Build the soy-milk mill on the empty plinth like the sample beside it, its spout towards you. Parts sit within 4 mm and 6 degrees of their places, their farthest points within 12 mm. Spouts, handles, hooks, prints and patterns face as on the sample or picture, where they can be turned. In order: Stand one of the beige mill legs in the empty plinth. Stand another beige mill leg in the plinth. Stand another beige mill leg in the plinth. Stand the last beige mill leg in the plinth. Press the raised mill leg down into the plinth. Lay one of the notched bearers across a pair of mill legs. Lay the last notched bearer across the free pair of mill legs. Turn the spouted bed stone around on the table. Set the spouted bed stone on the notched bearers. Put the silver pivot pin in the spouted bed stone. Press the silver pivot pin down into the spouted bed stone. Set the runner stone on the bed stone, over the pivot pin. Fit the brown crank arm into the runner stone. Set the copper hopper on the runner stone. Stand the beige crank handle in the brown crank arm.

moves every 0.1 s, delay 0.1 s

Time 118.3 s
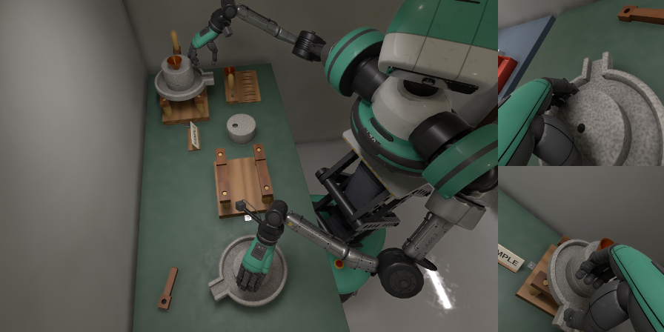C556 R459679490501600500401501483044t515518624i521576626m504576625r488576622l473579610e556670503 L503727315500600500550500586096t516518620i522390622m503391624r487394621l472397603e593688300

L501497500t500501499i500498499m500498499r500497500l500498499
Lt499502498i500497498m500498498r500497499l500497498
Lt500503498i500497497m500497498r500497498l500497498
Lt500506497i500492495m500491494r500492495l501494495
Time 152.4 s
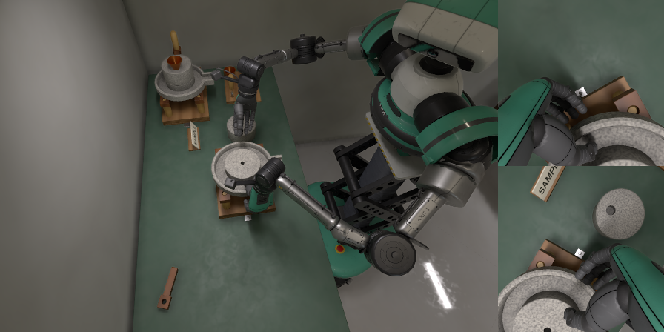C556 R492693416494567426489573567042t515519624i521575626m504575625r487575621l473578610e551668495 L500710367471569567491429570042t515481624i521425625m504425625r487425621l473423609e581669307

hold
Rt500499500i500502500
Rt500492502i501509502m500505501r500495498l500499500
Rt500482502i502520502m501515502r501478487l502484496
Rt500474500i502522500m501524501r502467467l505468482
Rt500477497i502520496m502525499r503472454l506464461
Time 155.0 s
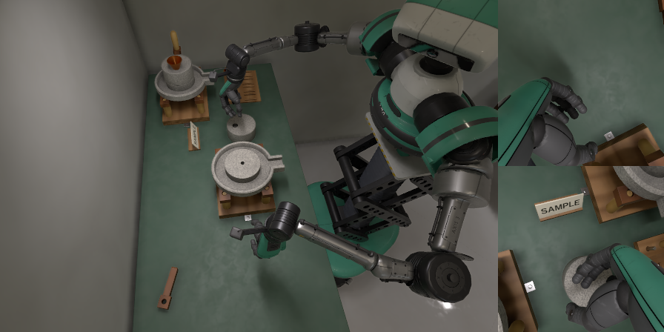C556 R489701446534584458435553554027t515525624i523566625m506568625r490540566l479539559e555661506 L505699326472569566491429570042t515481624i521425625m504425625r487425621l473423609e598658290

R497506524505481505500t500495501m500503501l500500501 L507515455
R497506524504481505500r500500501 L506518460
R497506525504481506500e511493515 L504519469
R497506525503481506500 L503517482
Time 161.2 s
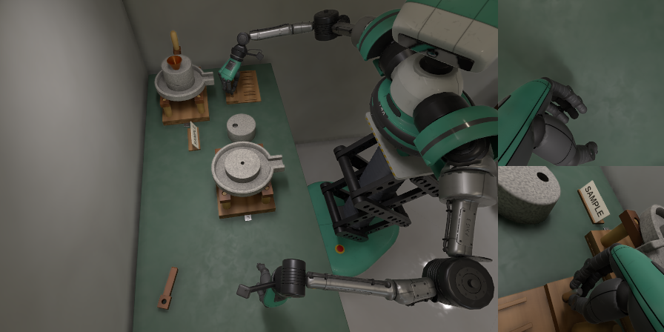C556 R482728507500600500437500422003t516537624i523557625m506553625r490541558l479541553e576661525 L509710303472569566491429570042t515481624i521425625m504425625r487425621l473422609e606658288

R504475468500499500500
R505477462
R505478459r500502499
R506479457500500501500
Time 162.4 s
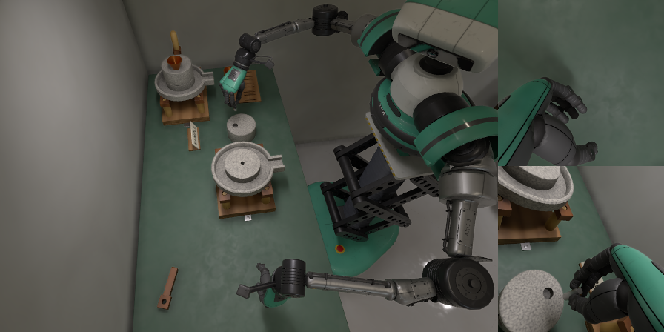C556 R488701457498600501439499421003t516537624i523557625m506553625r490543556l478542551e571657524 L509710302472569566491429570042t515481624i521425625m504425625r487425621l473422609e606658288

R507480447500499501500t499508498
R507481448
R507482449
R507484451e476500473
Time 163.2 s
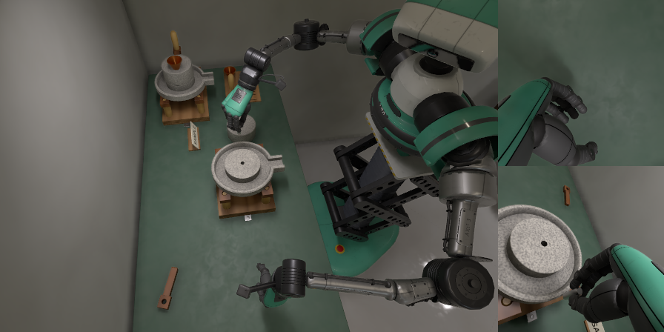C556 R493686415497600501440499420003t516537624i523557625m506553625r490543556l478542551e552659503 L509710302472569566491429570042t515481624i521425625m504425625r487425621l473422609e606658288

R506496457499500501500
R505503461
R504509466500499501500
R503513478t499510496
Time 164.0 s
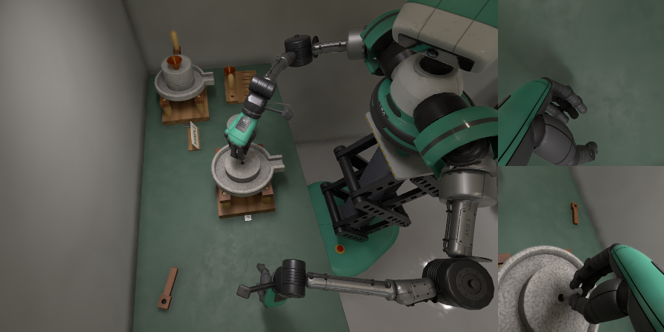C556 R496690391496600501441498419002t516537624i524556625m506553625r490543556l478542551e545662486 L509710302472569566491429570042t515481624i521425625m504425625r487425621l473422609e606658288

Rt499509498i499495499m500496498
Rt499507498i499496499
R500502501499500500500
R500504502498501500500
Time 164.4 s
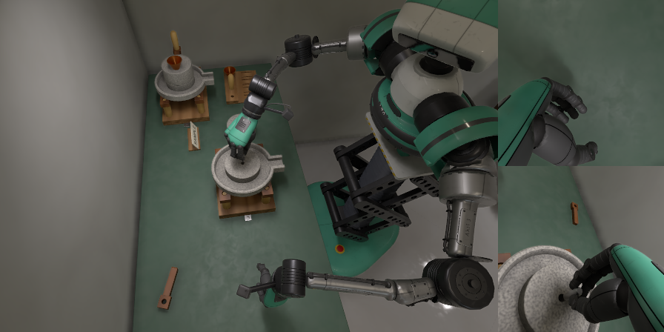C556 R496690391496600501441498419002t516537624i524556626m506552625r490543556l478542551e545663486 L509710302472569566491429570042t515481624i521425625m504425625r487425621l473422609e606658288

R500506502497501500500t499508497
R500507501
R500508500e501501503
R500508500i499495498
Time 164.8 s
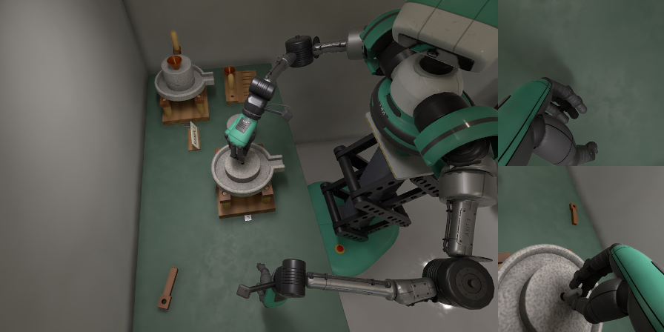C556 R496693392496600498440495420003t515537624i524556625m506552625r490543556l478542551e546664488 L509710302472569566491429570042t515481624i521425625m504425625r487425621l473422609e606658288

Rt499509497
R500503500500500499500
Rt500509497
Rt500510497
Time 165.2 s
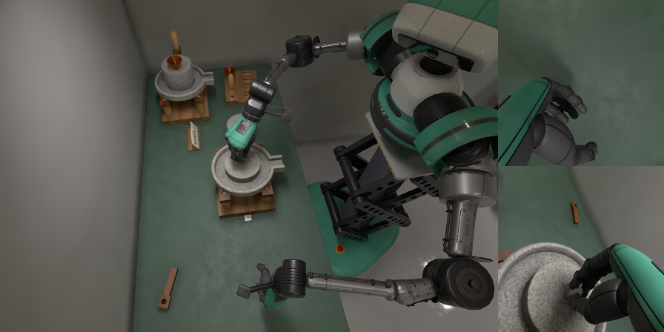C556 R496694392496600498440496420002t515537624i524556625m506552625r490543556l478542551e546664488 L509710302472569566491429570042t515481624i521425625m504425625r487425621l473422609e606658288

Rt500508498
Rt500503499i500499499m500499499
Rt500499500i500501500m500501500
Rt500499500i500501500
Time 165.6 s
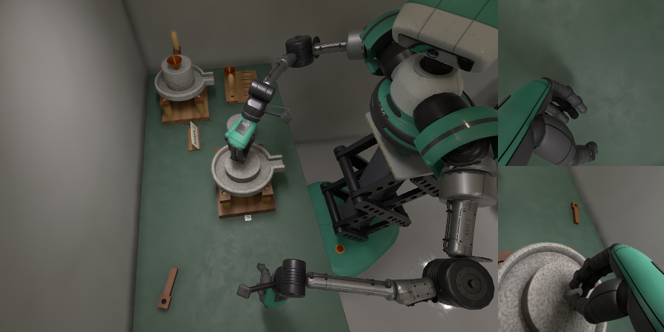C556 R496695392496600498440496420003t516536624i524557625m506553624r490543556l478542551e546664488 L509710302472569566491429570042t515481624i521425625m504425625r487425621l473422609e606658288

Rt500498500i500502500m500502500
Rt500498500i500502500m500503500
Rt500494500i500506500m500509500r500499501l500499501
Ri500506500m500512500r500499502
Ri500504500m500508501r500499505l501498505
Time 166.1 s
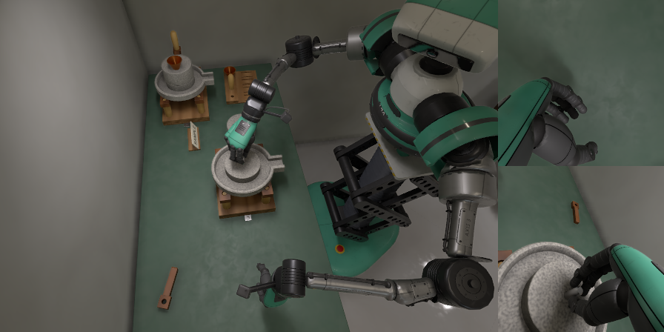C556 R496695392496600498440496420010t515533624i524560625m506557624r490543556l478541551e546664488 L509710302472569566491429570042t515481624i521425625m504425625r487425621l473422609e606658288

Rr500499504l501499504
Rr500499507
Rl501499503
Rr500499505
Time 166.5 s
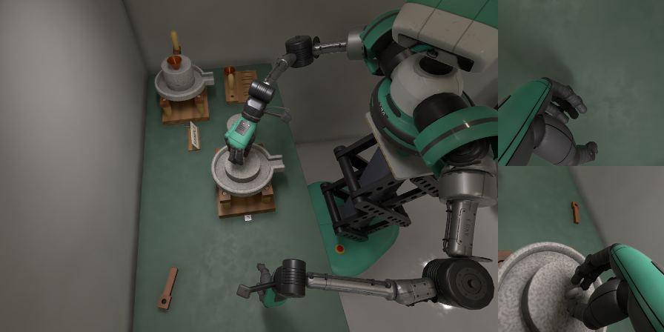C556 R496695392496600498440496420020t515529624i524564625m506565625r490541561l479540555e546664488 L509710302472569566491429570042t515481624i521425625m504425625r487425621l473422609e606658288

Rr500500502l500499503
Rr500500501
R501499500
R501494500l500501501
R500488500
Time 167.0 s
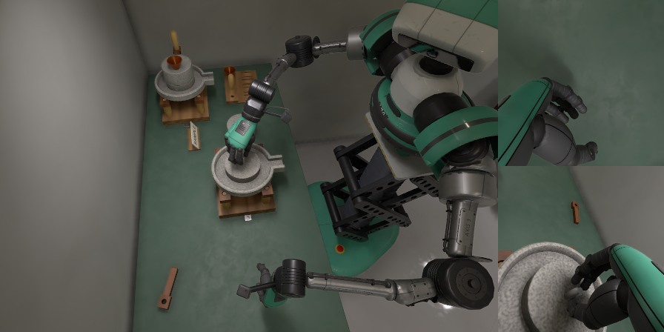C556 R496695392496600498440496420020t515529624i524564625m506565625r490540566l478538559e546664488 L509710302472569566491429570042t515481624i521425625m504425625r487425621l473422609e606658288

R500480500
R500476500
R501477500
R501484500
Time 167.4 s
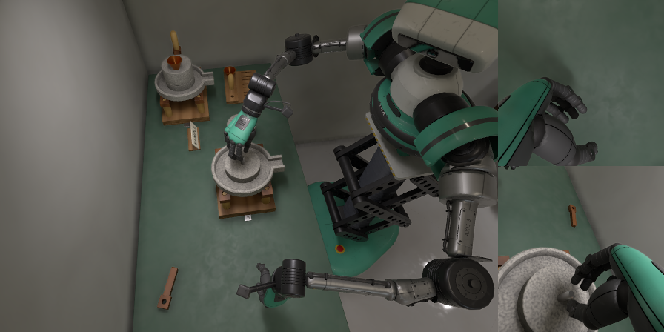C556 R496688392496600498440496420020t515529624i524564625m506565625r490540566l478539560e545662487 L509710302472569566491429570042t515481624i521425625m504425625r487425621l473422609e606658288

R500491500
hold
hold
hold
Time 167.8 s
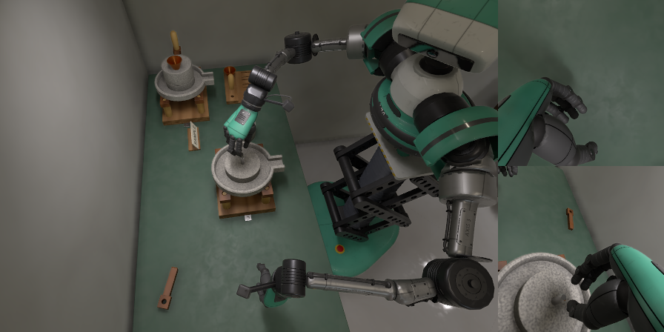C556 R496683392496600498440496420020t515529624i524564625m506565625r490540566l478539560e544660487 L509710302472569566491429570042t515481624i521425625m504425625r487425621l473422609e606658288

Rt504502500i500505501
Rt526513497i501523501m500512503r500499505l501500501
Rt545532485i502550493m500545503r498509535l500500516
Rt545548469i502561481m499573488r493551554l493521540
Rt522556458i501550476m498569476r493595531l482563537
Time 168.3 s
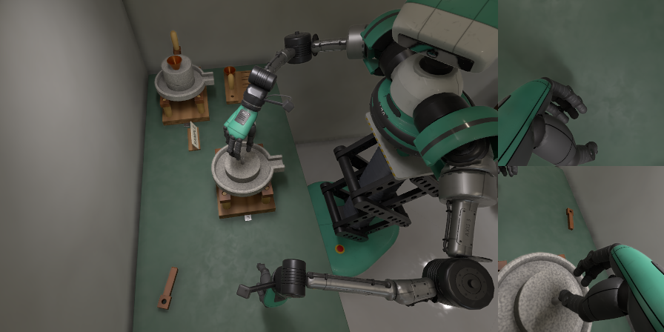C556 R496683392496600498440496420029t541541622i525588626m506581630r490539576l479538564e544660487 L509710302472569566491429570042t515481624i521425625m504425625r487425621l473422609e606658288

Rt498546462i500530479m498544474r495589501l481581508
Rt487529476m499518485l485558489
Rt489512491i500507493m500507493r500515489l498523487
Rt494504499r499509491l501508493
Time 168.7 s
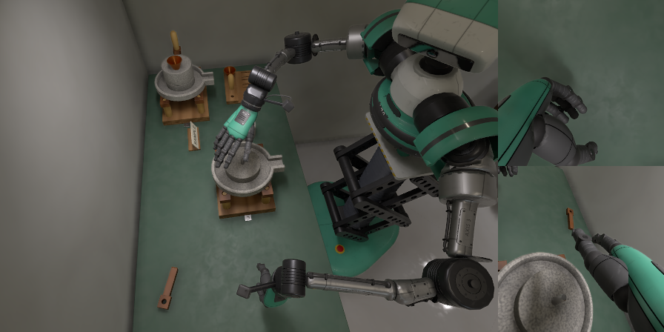C556 R496684392496600498440496420030t562600575i526640600m504651604r483635606l459615593e544660487 L509710302472569566491429570042t515481624i521425625m504425625r487425621l473422609e606658288

R500501500499500501500l501505495
R500503499497499502500
R500507498495499503500t501499500
R499511496492498505500t501499500l500499500
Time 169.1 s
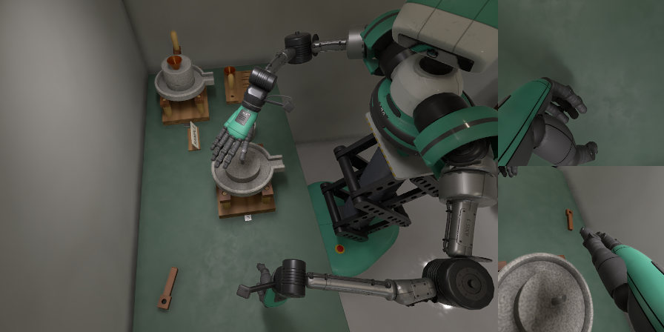C556 R496684391495600496441494420029t556604574i527643597m505654602r482644598l460622587e545661488 L509710302472569566491429570042t515481624i521425625m504425625r487425621l473422609e606658288

R499517494490497507500t499500500l500499500
R498520493488497508500t499500500l500502497
R498523493487497508500
R498524493486497508500
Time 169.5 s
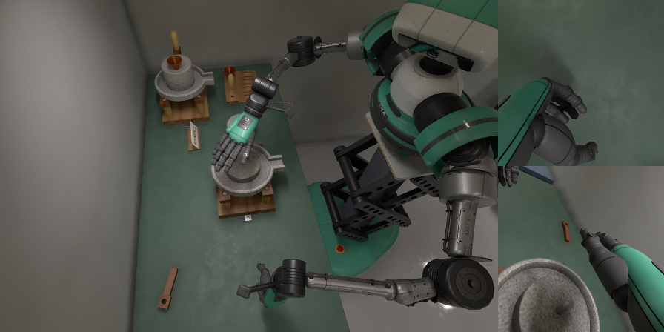C556 R495690388487598483445478420030t556604574i527644597m505654602r482644598l461619590e549667492 L509710302472569566491429570042t515481624i521425625m504425625r487425621l473422609e606658288

R499525493487497507500l499503496
R499525494488497506500
R499523495491497505500
R500519497494498503500
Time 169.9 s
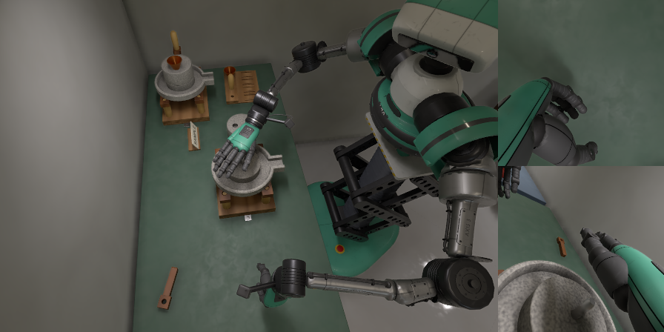C556 R494700385478591464451458423030t555604574i527644597m505654602r482644598l461620589e555676495 L509710302472569566491429570042t515481624i521425625m504425625r487425621l473422609e606658288

R500512499497500502500
R500506499
hold
R500499500
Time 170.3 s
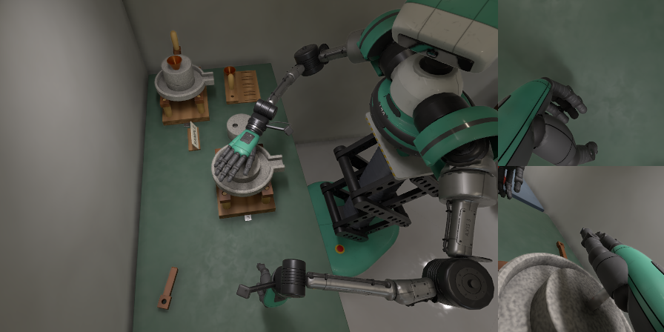C556 R494706384476588459454452425030t555604574i527644597m505654602r482644598l461620589e558679495 L509710302472569566491429570042t515481624i521425625m504425625r487425621l473422609e606658288

hold
R500503500
R500509500
R500515500
R500518501
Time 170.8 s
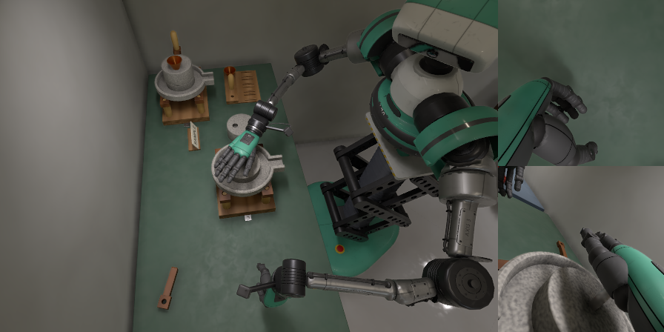C556 R494707384476588459454452425030t555604574i527644597m505654602r482644598l461620588e558680495 L509710302472569566491429570042t515481624i521425625m504425625r487425621l473422609e606658288

R500518500500499499500
R500518500
R500520500501500500500
R500521500
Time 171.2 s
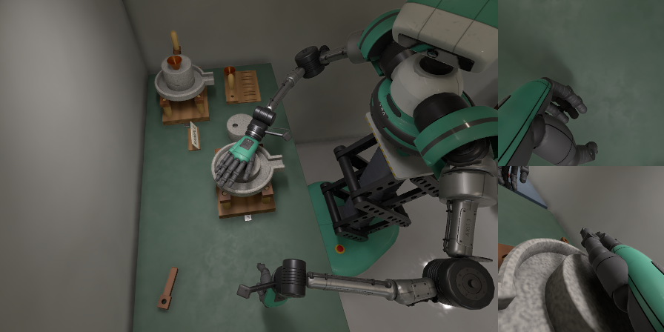C556 R494714384477588459454453425030t555604574i527644597m505654602r482644598l460621588e559681494 L509710302472569566491429570042t515481624i521425625m504425625r487425621l473422609e606658288

R500521500e501502497
R500524501e501502498
R501526502
R501526502
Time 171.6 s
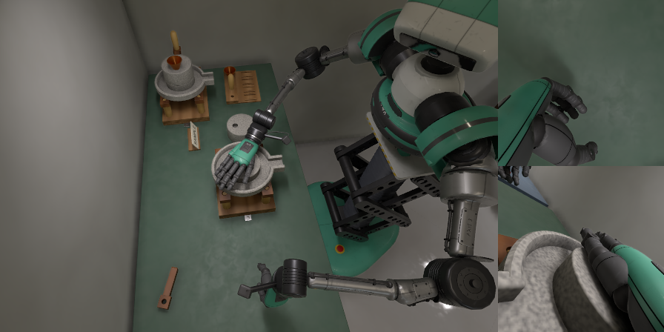C556 R493716383475588459454453425030t555604574i527644597m505654602r482644598l460621588e558681493 L510710302471569566491429570042t515481624i521425625m504425625r487425621l473422609e606657288

hold
Rt498501500
R497502500500500500500 L497502500
Rt500500501
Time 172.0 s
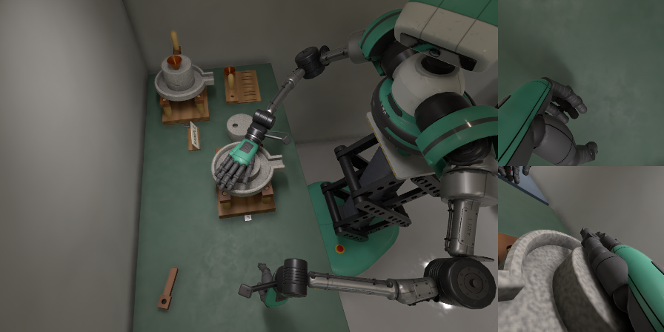C556 R493716383475589461454454424030t555604574i527644597m505654602r482644598l460621588e558681493 L510710303471569566491429570042t515481624i521425625m504425625r487425621l473422609e606658288

Rt501500500 L498501500
hold
hold
R501503500l500499501
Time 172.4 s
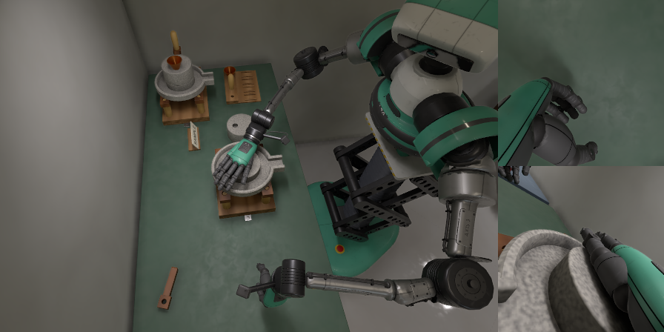C556 R492716383475589461454454424030t555604574i527644597m505654602r482644598l460621588e558681493 L509710303472569566491429570042t515481624i521425625m504425625r487425621l473422609e606658288

R500501500l500502497
R500496500
R500488500
R500476500
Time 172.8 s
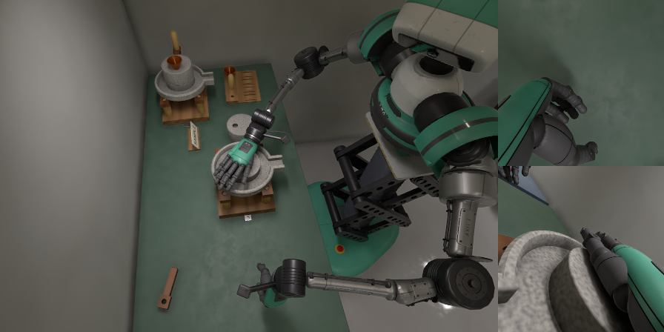C556 R492715383476589461454454424030t555604574i527644597m505654602r482644598l461620589e558680493 L509710303472569566491429570042t515481624i521425625m504425625r487425621l473422609e606658288

R501467500
R501465500
R500469500
R500476500
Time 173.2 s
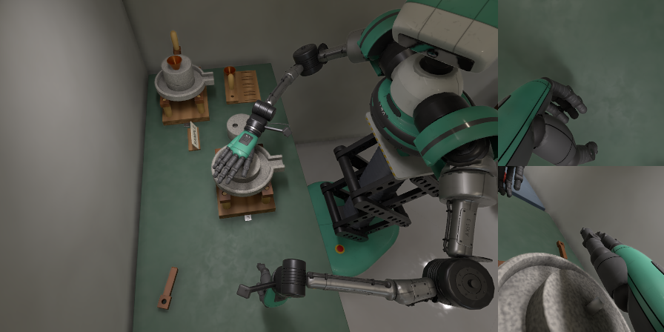C556 R493704383475588461454453424029t555604574i527644597m505654602r482644598l461621588e556677494 L509710303472569566491429570042t515481624i521425625m504425625r487425621l473422609e606658288

R500485500
hold
hold
hold
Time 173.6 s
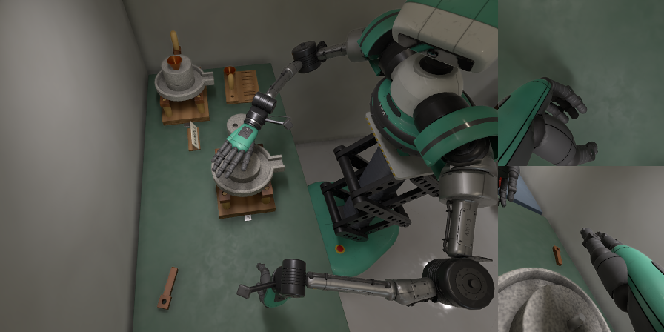C556 R492697383475589460454453424029t555604574i527644597m505654602r482644598l461621588e555675494 L509710303472569566491429570042t515481624i521425625m504425625r487425621l473422609e606658288

hold
R500494500
R500487500
R500477501
R501473501
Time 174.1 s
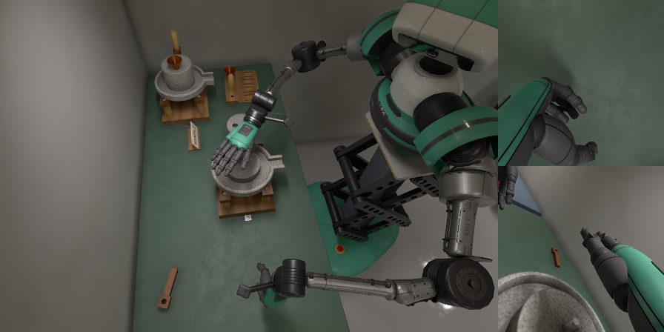C556 R492694383475589460454453424029t555604574i527644597m505654602r482644598l461621588e554674494 L509710303472569566491429570042t515481624i521425625m504425625r487425621l473422609e606658288

R501475500
R501482499
R500490500
hold
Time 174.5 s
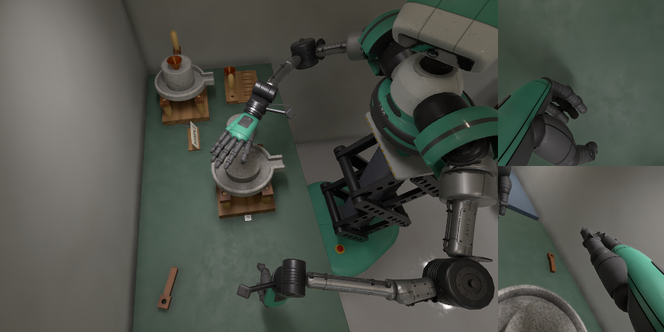C556 R492685383475588460454453424029t555604574i527644597m505654602r482644598l461621588e552671494 L509710303472569566491429570042t515481624i521425625m504425625r487425621l473422609e606658288

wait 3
Rt501500500
Rt514491503i499498501m500499501
Rt530463517i497494505m500494504r501498502
Rt522429533i496490508m500487506r503494504l502503496
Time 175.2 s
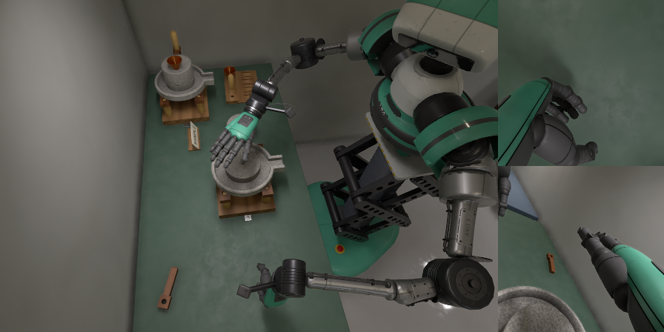C556 R492685383475589460454453424033t563600576i526642598m505653603r482644598l461621588e552671494 L509710303472569566491429570042t515481624i521425625m504425625r487425621l473422609e606658288

Rt489403538i496489507m499482504r504492505l506504496
Rt443399521i497492505m499484502r504492503l507504495
Rt439427501l506504496
Rt457459490r501496501
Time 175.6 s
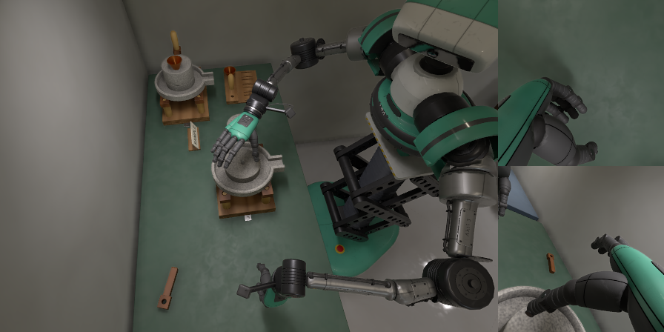C556 R492685383475589460455453424096t547490618i521630606m504632609r487635603l468623586e552671494 L509710303472569566491429570042t515481624i521425625m504425625r487425621l473422609e606658288

Rt481484490r501497501
Rt496494494
Rt495498497
R500500501500500499500t497502502i500497503m500496503r500497503l501498503 L500499500t500503500i500497500m500497500r500497500l500497500
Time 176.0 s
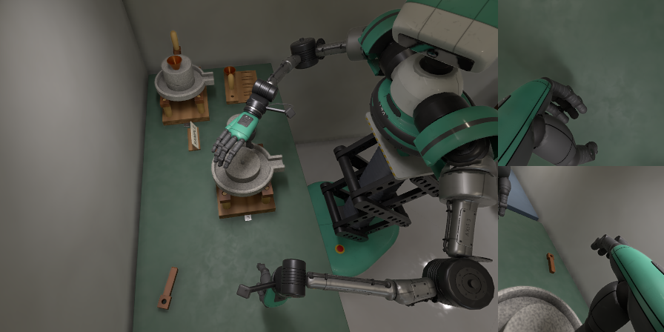C556 R492685383475589460454453424096t518464607i521630607m504631609r488631604l469625583e552671494 L509710303472569566491429570042t515481624i521425625m504425625r487425621l473422609e606658288

R500502506500502498500t497505505i500495505m500494505r500495505l501496505 L500494504499501500500t500509500i500491500m500492500r500491500l500492500
R499505515500504496500r500495504 L499489510498503500500t500514500i500486500m500487500r500486500l500487499
R499509528500507493500t500504503i500495504m500495503r500494505l501497504e509496519 L497484521497506501500t501517500i500484500m500484500r500483500l500485497
R499512539501509490500t500503502m500497502l501498503 L496483531495508502500t501518500i500483500m500482500r500483500l500486495
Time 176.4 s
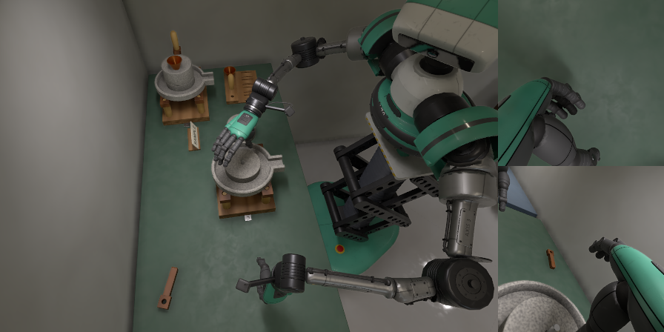C556 R492686387478590461450456426096t515468611i521625612m504625613r488626608l470621588e553671496 L509708305473571566493431572063t514492624i521414626m504414625r487413622l472411609e606657288

R498516548500511487500t500503502 L496483539494510503500t500518499i500484499m500482500r501484500l499487494
R498518552499512486500t500501500i500497501 L496485543493511503500t500517496i500484496m500482497r501485497l500489494
R498518554499513486500t500510506i500492504m500496502 L495486544493512503500t500516493i500484492m500483493r500483493l500488492
R498518553498512486500t500501501i501500500m500499500 L495487546493512503500t501516491i500484490m500487492r500482490l500486490
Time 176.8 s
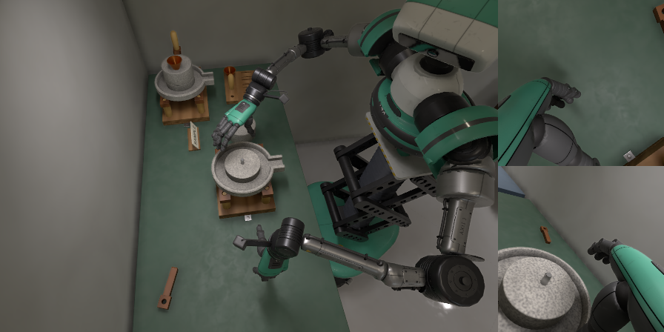C556 R492693407488592464432466436096t515471613i521621614m504622615r488623611l471618591e560669508 L507701321480575563506437578096t515515622i521393624m504391624r488393620l472395602e602658289

R498519552497512486500t500507504i500497502m500497501 L495487548494513504500t499511493i500487491m500489492
R498519551497512486500t500495497i500504498m500502499 L495487550494513505500t497506496i500493495l499492493
R498520550496512487500t500496498 L494488550494514506500t498502498i500498498e477502513
R498519550495512488500 L494488551493514506500t501501498e475501515
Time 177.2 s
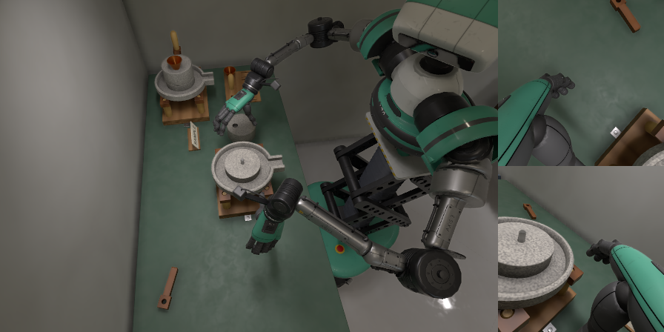C556 R492701428500592461416479450096t515474615i521620615m504621615r488623611l471618591e570666519 L505696341486580559525446580096t514527614i521378614m504378615r488377611l472382592e594660293

R499520550495511488500 L495489552494514506500t502501499e474502517
R499519548495511489500 L495488554494514507500e474503520
R498521546494511490500 L495489555495514507500e474502522
R498521545494511490500 L495488556495515508500e474501524
